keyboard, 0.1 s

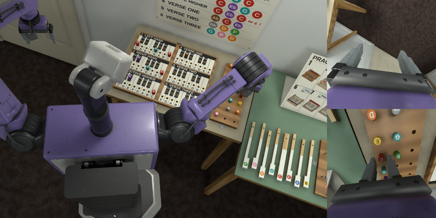R 490 1225 644, 0 100 0, -94 0 33, 29. L -425 1036 757, 0 100 0, -100 0 -8, 94. Base. Camera 1290, 7 91 41, 100 -8 0

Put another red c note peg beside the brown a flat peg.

R> a1 f4
